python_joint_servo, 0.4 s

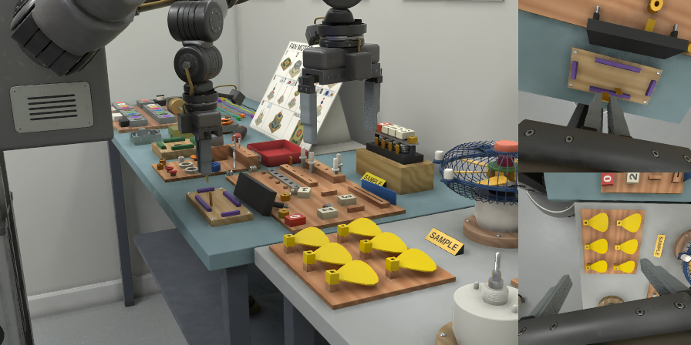R joints 134 47 -130 120 -71 22 -131, 450 -351 1073, 0 0 -100, 95 31 0, 110. L joints 102 -7 -105 126 -70 1 46, 313 0 937, 0 1 -100, 8 -100 -1, 11. Torso joints 747. Base. Camera 68 -1175 1274, 28 92 -28, 95 -30 -3
right.servo_j([2.341, 0.813, -2.266, 2.093, -1.235, 0.389, -2.290])
right.gripper.move(0.110)
left.servo_j([1.783, -0.126, -1.832, 2.202, -1.218, 0.010, 0.808])
left.gripper.move(0.011)
torso.move(0.747)
base.move(0.000, 0.000, 0.000)

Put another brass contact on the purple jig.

left.servo_j([1.741, -0.140, -1.867, 2.194, -1.215, -0.049, 0.803])
left.gripper.move(0.000)
